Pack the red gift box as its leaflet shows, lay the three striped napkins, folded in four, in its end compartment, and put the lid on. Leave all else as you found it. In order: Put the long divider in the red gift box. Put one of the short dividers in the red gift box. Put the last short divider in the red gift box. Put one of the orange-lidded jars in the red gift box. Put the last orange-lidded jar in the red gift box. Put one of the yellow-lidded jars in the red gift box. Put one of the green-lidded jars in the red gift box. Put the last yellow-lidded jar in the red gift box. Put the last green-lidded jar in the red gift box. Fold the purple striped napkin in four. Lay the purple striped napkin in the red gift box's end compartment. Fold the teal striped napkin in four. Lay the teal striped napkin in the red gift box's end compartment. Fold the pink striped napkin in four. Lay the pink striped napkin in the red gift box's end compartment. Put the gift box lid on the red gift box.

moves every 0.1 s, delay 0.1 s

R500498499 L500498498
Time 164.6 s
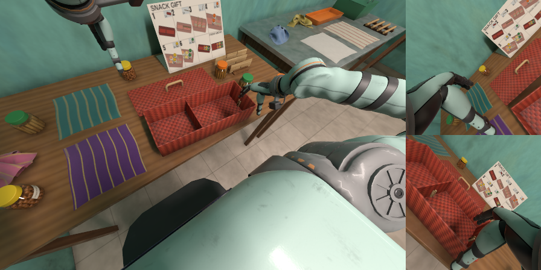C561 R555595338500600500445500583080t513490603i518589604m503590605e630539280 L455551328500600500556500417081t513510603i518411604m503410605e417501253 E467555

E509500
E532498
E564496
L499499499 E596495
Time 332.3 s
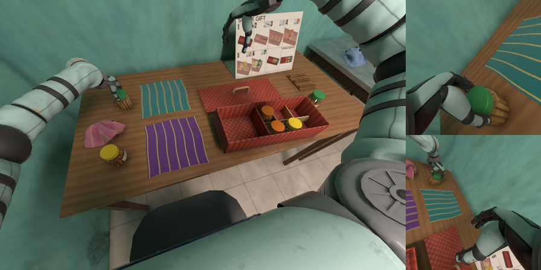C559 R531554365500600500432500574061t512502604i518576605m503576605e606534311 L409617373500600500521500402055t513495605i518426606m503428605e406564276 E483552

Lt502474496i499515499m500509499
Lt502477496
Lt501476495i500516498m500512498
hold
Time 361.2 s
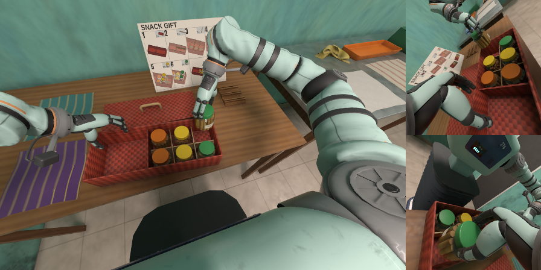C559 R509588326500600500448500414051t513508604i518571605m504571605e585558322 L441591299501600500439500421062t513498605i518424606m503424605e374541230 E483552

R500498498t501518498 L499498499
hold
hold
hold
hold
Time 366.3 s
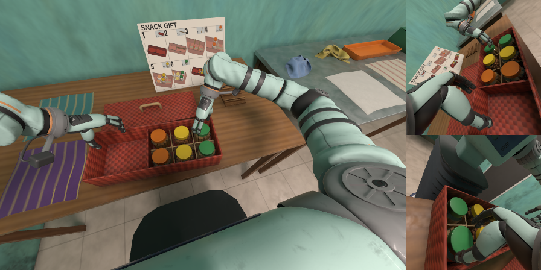C559 R509606325500600500448500414063t513502604i518577605m503577605e585571319 L440590299500600500438500421062t513498605i518424606m503424605e374541229 E483552

R505476501500509500500
R506484501500513500500
R507488501500515500500
R508489501499515500500
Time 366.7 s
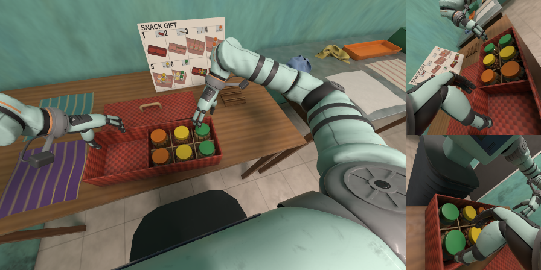C559 R511597326500600501435501424063t513502604i518577605m503577605e589565319 L440590299500600500438500421062t513498605i518424606m503424605e374541229 E483552

R508490501499515500500e513498493
R507491501500515500500
R507491502500515500500
R508492502500514500500
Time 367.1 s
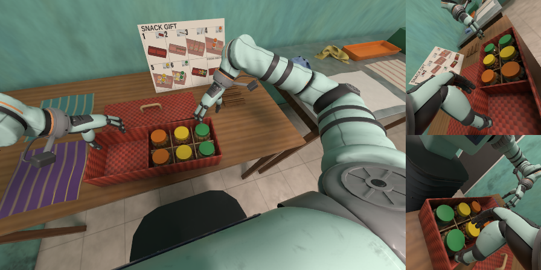C559 R514594327500600500419500441063t513502604i518577605m503577605e596563317 L440591300500600500438500421062t513498605i518424606m503424605e374541229 E483552

R507493501500514500500
R507496501500515500500
R508497501500515500500
R508497501500515500500
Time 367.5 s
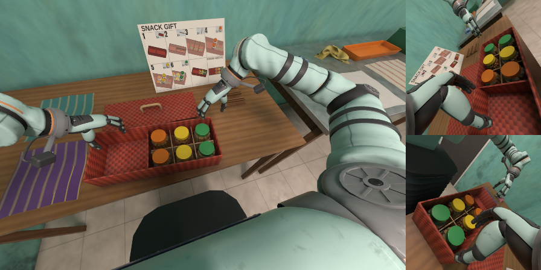C559 R517592328501600500408501461063t513502604i518577605m503577605e602561313 L440591300500600500438500421062t513498605i518424606m503424605e374541229 E483552

R508497501500515500500
R507497501500515500500
R507497501500515500500
R508497501500515500500
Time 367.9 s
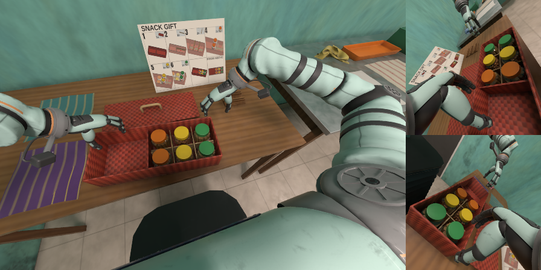C559 R520591329501600500401501484063t513502604i518577605m503577605e608558309 L440591300500600500438500421062t513498605i518424606m503424605e374541229 E483552

R508498501500515500500
R507497501500514501500
R507497501500514500500
R507497501501513500500
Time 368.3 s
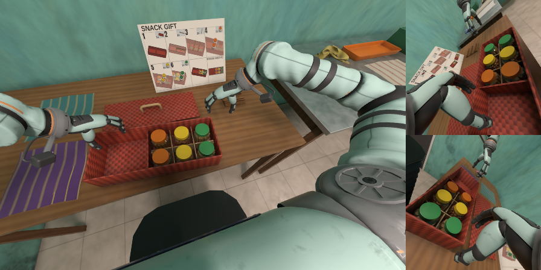C559 R523591330500600499400500507063t513502604i518577605m503577605e614555305 L440591300500600500438500421062t513498605i518424606m503424605e374541229 E483552

R506497500501512500500
R505498500500510500500
R504498500500508500500
R503498500500507500500
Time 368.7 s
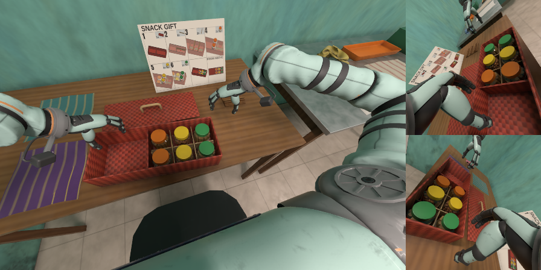C559 R526590331500600500403500524063t513502604i518577605m503577605e617551302 L440591300500600500438500421062t513498605i518424606m503424605e374541229 E483552

R503498500500506500500
R502498500500504500500
R501499499
hold
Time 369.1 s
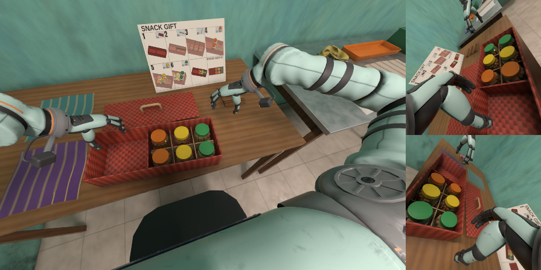C559 R527590331500600500405500532063t513502604i518577605m503577605e618550301 L440591300500600500438500421062t513498605i518424606m503424605e374542229 E483552

hold
hold
R500498499 B500502500
B500508500
L499499499 B501516500
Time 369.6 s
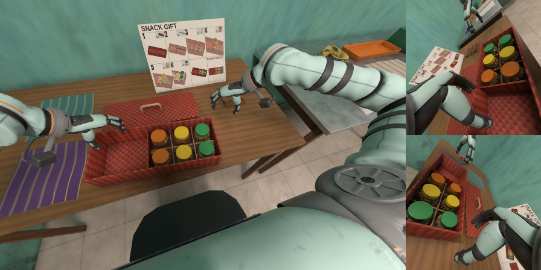C559 R526590331500600500405500532063t513502604i518577605m503577605e618550301 L439591300500600500438500421062t513498605i518424606m503424605e373541229 E483552

B502524499
B502532499
B502540499
B503547499
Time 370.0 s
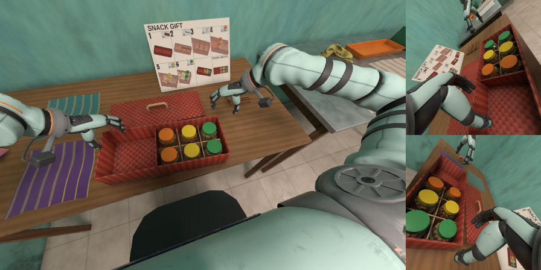C559 R526590331500600500405500532063t513502604i518577605m503577605e617550301 L439591300500600500438500421062t513498605i518424606m503424605e373541229 E483552

B503552499
B503557499
B504562499
B504565499
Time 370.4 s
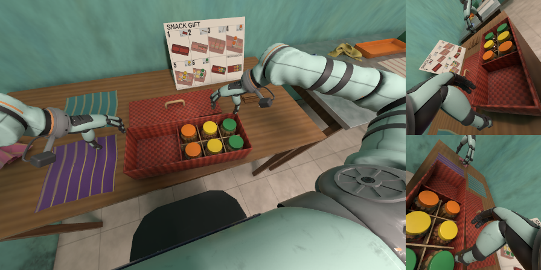C559 R526590331500600500405500531063t513502604i518577605m503577605e617550301 L439591300500600500438500421062t513498605i518424606m503424605e373542229 E483552

B504567499
B504568498
B504568498
B504567499
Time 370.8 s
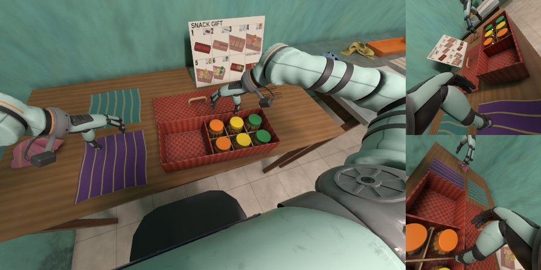C559 R527590331500600500405500532063t513502604i518577605m503577605e618550301 L440591300500600500438500421062t513498605i518424606m503424605e374542229 E483552

B504565499
B503562499
B503557499
B503552499
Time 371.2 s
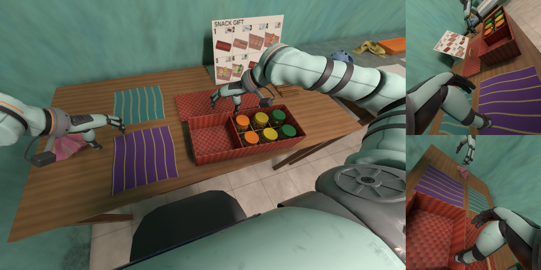C559 R527590331500600500405500532063t513502604i518577605m503577605e619550301 L440591300500600500438500421062t513498605i518424606m503424605e374542229 E483552

B503547499
B503541499
B502533499
B501524499
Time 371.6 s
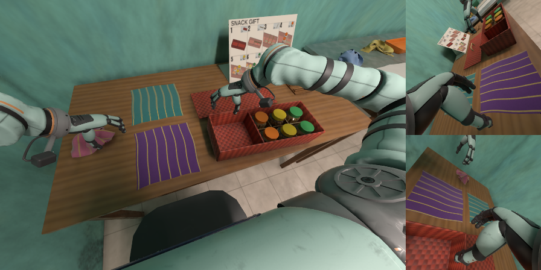C559 R527590331500600500405500532063t513502604i518577605m503577605e619550301 L440591300500600500438500421062t513498605i518424606m503424605e375542230 E483552

B501517500
B501508500
hold
hold
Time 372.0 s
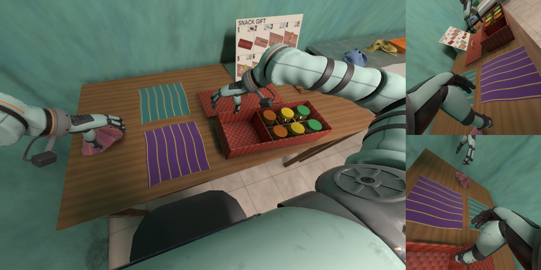C559 R527590332500600500405500532063t513502604i518577605m503577605e620550301 L440591300500600500438500421062t513498605i518424606m503424605e375542230 E483552

hold
hold
hold
R497499498500502500500t500504500i500496500m500497500 L500500499500498500500t500497500i500502500m500503500
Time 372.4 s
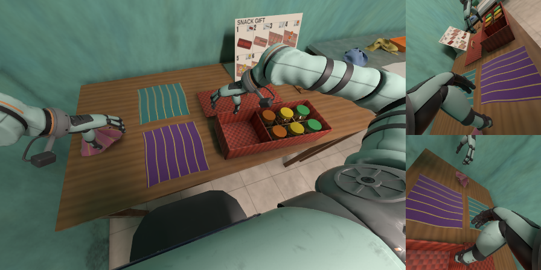C559 R526590331500600500405500532063t513502604i518577605m503577605e618550301 L439591300500600500438500421062t513498605i518424606m503424605e373542229 E483552

R495500497500504500500t500505500i500494500m500495500 L503500500500496500500t500495500i500504500m500505500
R494500496500505500500t500505500m500495500 L504501500500495500500
R493500495500506500500t500505500i500495500m500495500 L504501500500494500500t499495500i500504500m500505500
R491501495500507500500t500502500i500498500m500499500 L505502500500493500500t499496500i500504500
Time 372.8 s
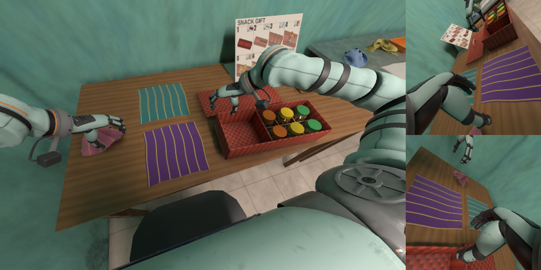C559 R525590330500600499407500536054t513506604i518572605m504573605e617550302 L440592300500600500442500418055t513495605i518427606m503428605e374542230 E483552

R488501494501508500500t500507500i499495500m500498500 L506503501500492500500t500496500
R487501494501510500500t500501500i500499500m500499500 L506503501501491500500t500497500
R486502493500511500500t500506500i500496500m500497500 L507503501501490500500t500499500i500501500
R485502492500512500500t500499500i500501500m500498500 L508504501500489500500t500496500i500503500m500502500
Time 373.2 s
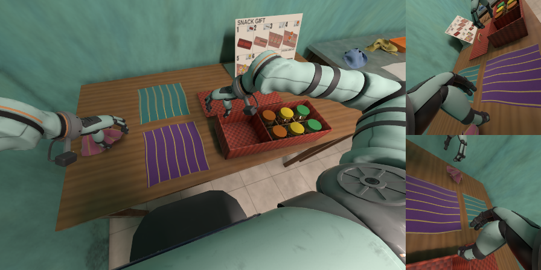C559 R520591328500600500412500548046t513511604i518568605m504570605e613553306 L443594301500600500453500412047t513490605i518430606m503431605e375544234 E483552

R484502491500512500500m500499500 L509505502500488500500t500500499i500501500m500501500
R483503492500513500500 L509505502500488500500t500501500
R482503492500513500500 L509505501500488500500t500502500
R483504491500513500500 L508505501501487500500
